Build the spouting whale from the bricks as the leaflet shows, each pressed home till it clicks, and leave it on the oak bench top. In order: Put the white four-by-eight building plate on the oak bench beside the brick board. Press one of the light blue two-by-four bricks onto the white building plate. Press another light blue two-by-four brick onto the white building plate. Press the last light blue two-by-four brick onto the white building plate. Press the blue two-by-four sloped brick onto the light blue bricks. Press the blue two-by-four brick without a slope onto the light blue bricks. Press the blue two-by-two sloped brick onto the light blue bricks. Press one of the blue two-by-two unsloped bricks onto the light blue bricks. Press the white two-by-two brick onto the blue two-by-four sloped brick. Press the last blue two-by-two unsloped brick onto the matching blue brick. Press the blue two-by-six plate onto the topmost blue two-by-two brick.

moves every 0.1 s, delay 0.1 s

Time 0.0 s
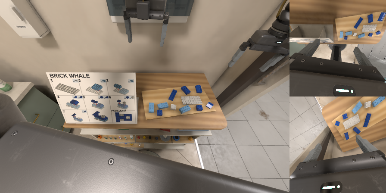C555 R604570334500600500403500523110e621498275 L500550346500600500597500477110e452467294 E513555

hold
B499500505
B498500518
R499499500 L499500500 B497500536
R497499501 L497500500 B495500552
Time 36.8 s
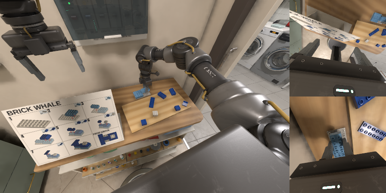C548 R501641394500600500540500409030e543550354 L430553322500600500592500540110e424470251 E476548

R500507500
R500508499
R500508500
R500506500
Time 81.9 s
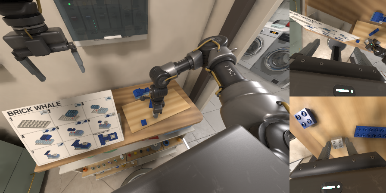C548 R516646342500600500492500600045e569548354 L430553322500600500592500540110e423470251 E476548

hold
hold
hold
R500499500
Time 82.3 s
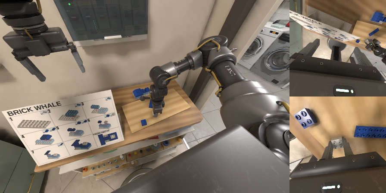C548 R516646342500600500492500600030e569548354 L430553322500600500592500540110e423470251 E476548

R500493500
R500486500
R500480500
R499477501500501500500
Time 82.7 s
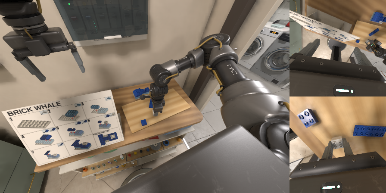C548 R516642342500600500492500600030e569547354 L430553322500600500592500540110e423470251 E476548

R495483507500505499500
R489490515500512499500
R481494527500521500500e487494501
R475492537500528500500e481493501
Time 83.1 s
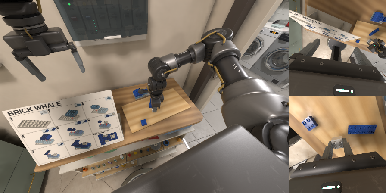C548 R513636346500600500504500600030e568542354 L430553322500600500592500540110e423470251 E476548

R471491544500534500500
R468491549501538500500
R466493551501539500500e462500500
R466495550501539500500e457497498
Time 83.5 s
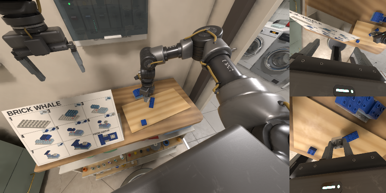C548 R501632365500600499552501586030e558540354 L430553322500600500592500540110e424470251 E476548

R468496547501537500500e455500496
R472497543502533500500
R479499532504525501500
R486500522505517502500
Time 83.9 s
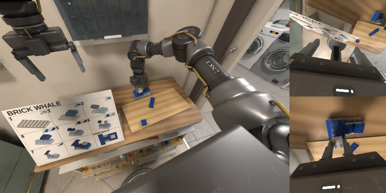C548 R489630383500600500587500550030e540541353 L430553322500600500592500540110e424470251 E476548

R493507511502508501500
R498511504498503499500
R500510501
R500506500499500499500
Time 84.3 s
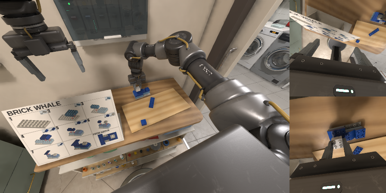C548 R486633388500600501592500540030e533544352 L430553322500600500592500540110e423470251 E476548

hold
hold
hold
hold
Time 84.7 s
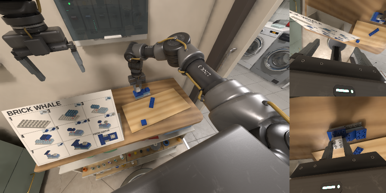C548 R486634388500600501592500540030e532545352 L430553322500600500592500540110e424470251 E476548

hold
R499500500499500500500
R500500500
hold
hold
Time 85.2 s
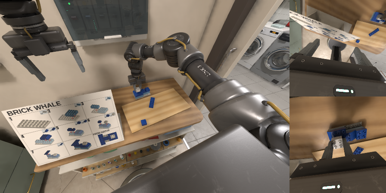C548 R486634388500600500592500540030e532546352 L430553322500600500592500540110e424470251 E476548

hold
R500503500
R500505499
R500505499
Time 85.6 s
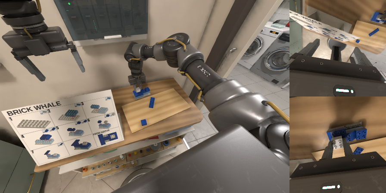C548 R486635388500600500592500540030e532546352 L430553322500600500592500540110e424470251 E476548

R500502500
hold
R500500500
R500501500
R500503500
R500506500
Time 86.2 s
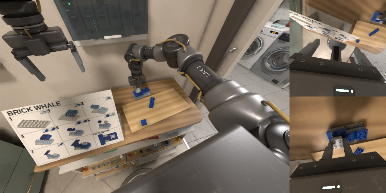C548 R486636388500600500592500540030e531547352 L430553322500600500592500540110e424470251 E476548

R500508500
R500509500
R500510500
hold
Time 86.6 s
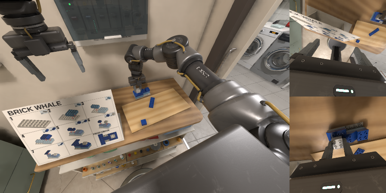C548 R486637388500600500592500540030e531548352 L430553322500600500592500540110e423470252 E476548

hold
R500504500500500500506
R500501500500500500514
R500500500500500500511
hold
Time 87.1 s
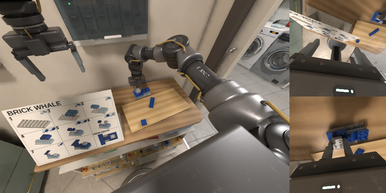C548 R486637388500600500592500540037e532547352 L430553322500600500592500540110e424470251 E476548

hold
R500498499
R500493499
R500487500
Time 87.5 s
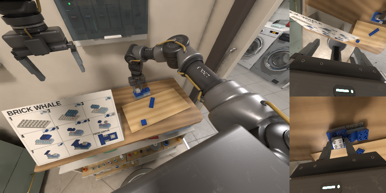C548 R486637388500600500592500540041e532547352 L430553322500600500592500540110e424470251 E476548

R500483500501500501500
R500482499502500501504
R502488492501500500500
R503494483498501499500
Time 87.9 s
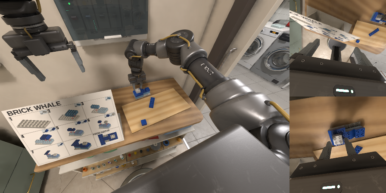C548 R486630387499600502592500540043e534543352 L430553322500600500592500540110e424470251 E476548

R505497471498502499500e516490502
R507497460499503500500e523487503
R510500450500503500500e526490503
R511502446499504500500e522494502
